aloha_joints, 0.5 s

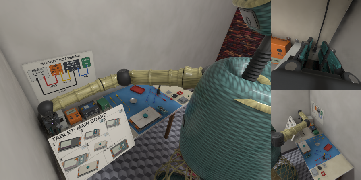R joints 77 10 90 57 70 79 -93, 957 35 66, 17 -9 -98, 60 80 3, 29. Torso joints 758. Base. Camera 327 486 853, 18 -79 -59, -97 -25 4
[1.345, 0.173, 1.577, 1.002, 1.214, 1.379, -1.620, 0.26, 0.758, 0.000, 0.000, 0.000]

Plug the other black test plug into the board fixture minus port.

[1.280, 0.453, 1.641, 1.523, 0.925, 1.206, -1.016, 0.26, 0.758, 0.000, 0.000, 0.000]
